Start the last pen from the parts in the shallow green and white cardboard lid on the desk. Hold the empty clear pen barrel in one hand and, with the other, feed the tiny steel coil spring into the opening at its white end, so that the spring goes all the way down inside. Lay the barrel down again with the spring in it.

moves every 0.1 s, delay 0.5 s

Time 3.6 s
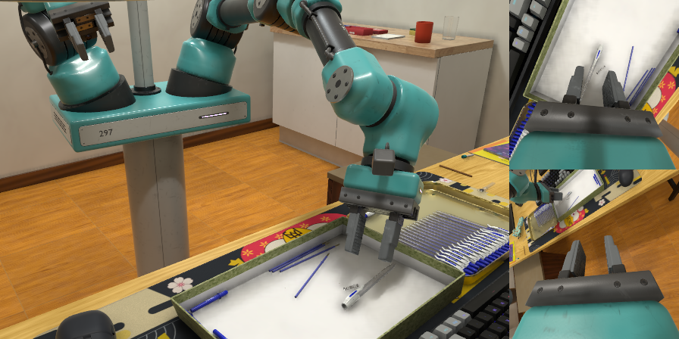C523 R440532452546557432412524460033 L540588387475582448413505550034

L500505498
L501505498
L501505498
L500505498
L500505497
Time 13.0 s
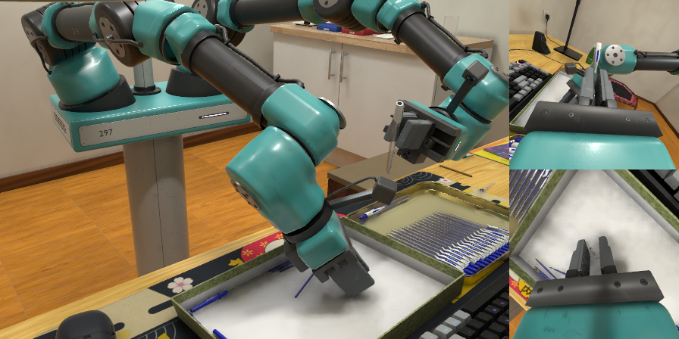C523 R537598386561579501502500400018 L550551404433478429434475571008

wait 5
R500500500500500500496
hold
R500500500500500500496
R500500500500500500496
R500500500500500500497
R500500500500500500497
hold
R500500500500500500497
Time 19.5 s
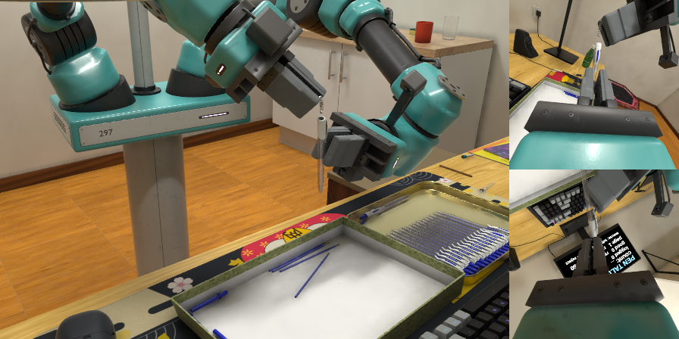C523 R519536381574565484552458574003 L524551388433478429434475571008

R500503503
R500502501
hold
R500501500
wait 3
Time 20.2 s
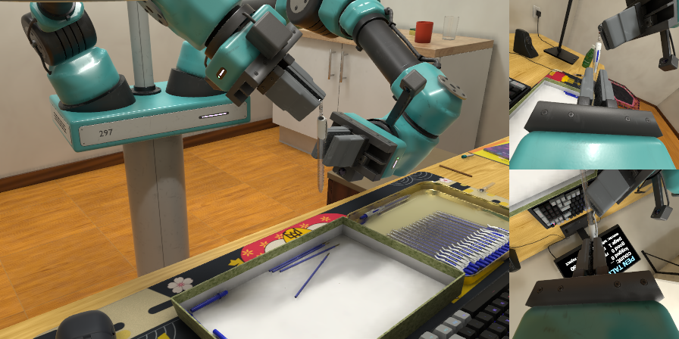C523 R519538383574565484552458574003 L524551388433478429434475571008

hold
R501500501
R501501501
R500503501
R500504502
R500505503
hold
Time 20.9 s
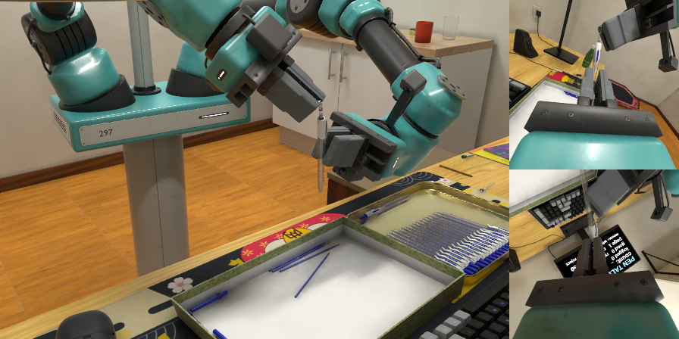C523 R519538383574565484552458574003 L524551388433478429434475571008

R500502501
hold
hold
hold
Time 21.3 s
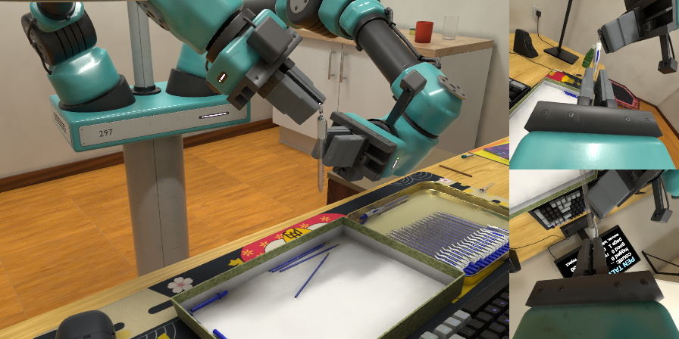C523 R519539383574565484552458574003 L524551388433478429434475571008

R500500500500500500512
hold
hold
hold
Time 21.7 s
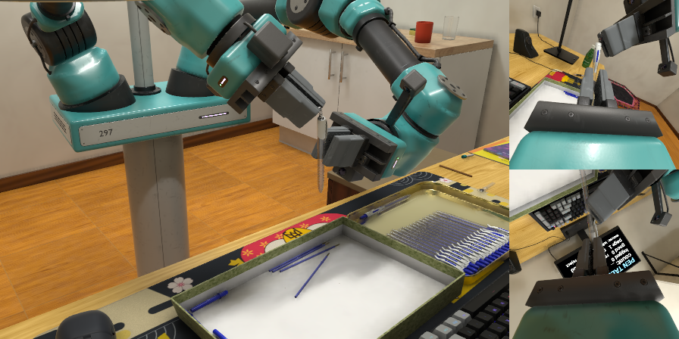C523 R519540384574565484552458574003 L524551388433478429434475571008

R499498499
R497493498
R493488497
R487483496
R478482494
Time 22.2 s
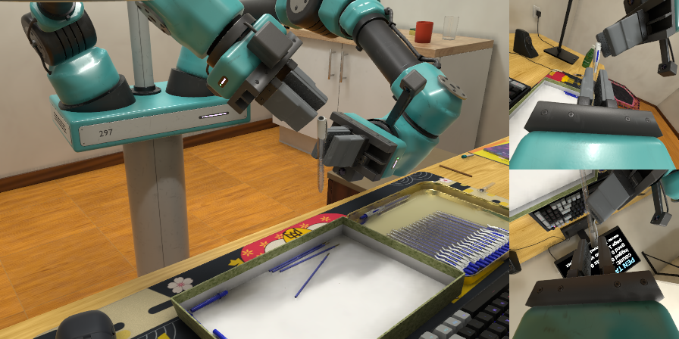C523 R519540384574565484552458574015 L524551388433478429434475571008

R469484494
R467486496
R471488497
R477492497
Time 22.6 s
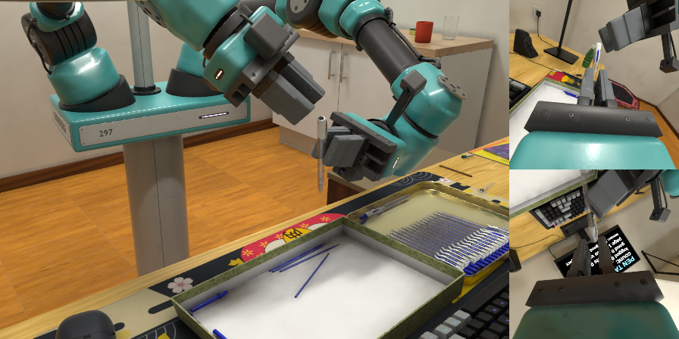C523 R517536383574565484552458574015 L524551388433478429434475571008

R485495498
R491497499
hold
hold
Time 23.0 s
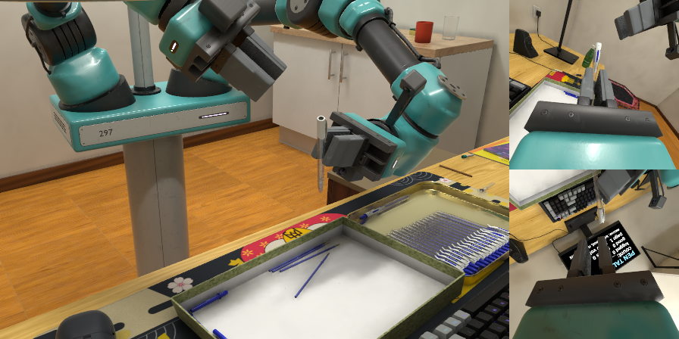C523 R504529381574565484552458574015 L524551388433478429434475571008

hold
hold
R496500502500500500540 L501502499501500498500
R490500505500500500540 L502505499503499496500
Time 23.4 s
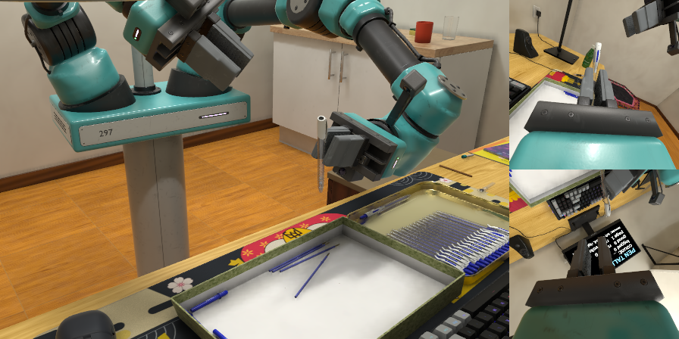C523 R498527380574565484552458574015 L524551388433478429434475571008

R484500508500500500540 L503507498505499493500
R480500511500500501539 L504510498507499491500
R477500512 L506513498509498489500
R477500513500500500500 L507515497511498487500
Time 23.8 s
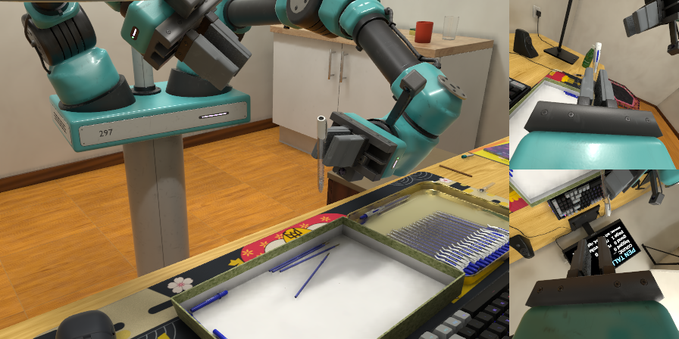C523 R498527381574565484552458574021 L524551388433479429434475571008

R477500512 L507515497512498486500
R479500511 L507516497512498486500
R483500509 L507516497511498486500
R489500506 L507516497511498486500
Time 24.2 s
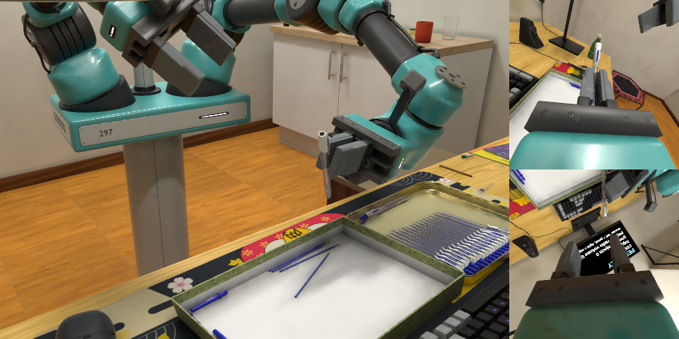C523 R489527385574565484553458574055 L526555387432495426429477567008

R495500503 L508516498512497486500
L508516498512497486500
R500500500 L508515498511498486500
L509516498511498486500
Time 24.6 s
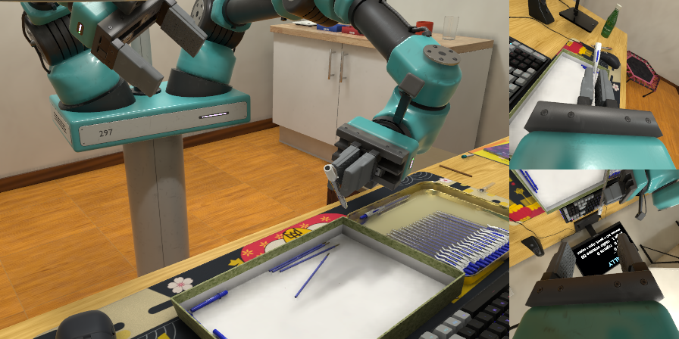C523 R480527390574565484552458574069 L529562386436522426423482561008

L508516498512498486500
L508516498512498486500
L508516499511498487500
L508516499510498487500
